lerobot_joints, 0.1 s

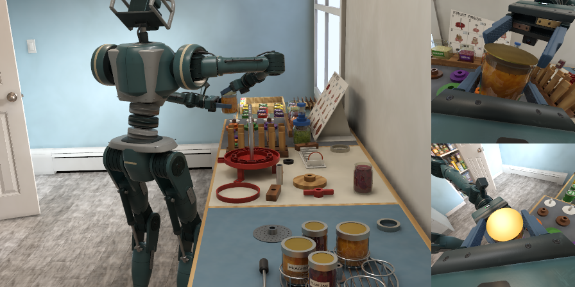R joints 90 62 -107 103 -28 32 -79, 491 -140 231, 24 86 -45, 96 -27 0, 77. L joints 59 19 -89 82 9 12 -129, 494 -146 167, 25 -96 -9, -97 -25 0, 81. Torso joints 461. Base. Camera -1709 -1301 699, 83 47 -28, 48 -88 -5
{"right_j1.pos": 90.0, "right_j2.pos": 62.0, "right_j3.pos": -107.0, "right_j4.pos": 102.8, "right_j5.pos": -27.5, "right_j6.pos": 32.3, "right_j7.pos": -78.9, "right_grip.pos": 70, "left_j1.pos": 59.2, "left_j2.pos": 19.2, "left_j3.pos": -89.3, "left_j4.pos": 81.9, "left_j5.pos": 9.5, "left_j6.pos": 12.4, "left_j7.pos": -128.9, "left_grip.pos": 74, "t1.pos": 461.5, "forward.pos": 0.0, "left.pos": 0.0, "turn_left.pos": 0.0}

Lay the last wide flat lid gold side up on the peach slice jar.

{"right_j1.pos": 89.9, "right_j2.pos": 62.0, "right_j3.pos": -106.9, "right_j4.pos": 102.8, "right_j5.pos": -27.6, "right_j6.pos": 32.3, "right_j7.pos": -78.9, "right_grip.pos": 82, "left_j1.pos": 59.2, "left_j2.pos": 19.3, "left_j3.pos": -89.3, "left_j4.pos": 82.1, "left_j5.pos": 9.5, "left_j6.pos": 12.3, "left_j7.pos": -128.9, "left_grip.pos": 65, "t1.pos": 461.6, "forward.pos": -0.2, "left.pos": -0.1, "turn_left.pos": 0.0}
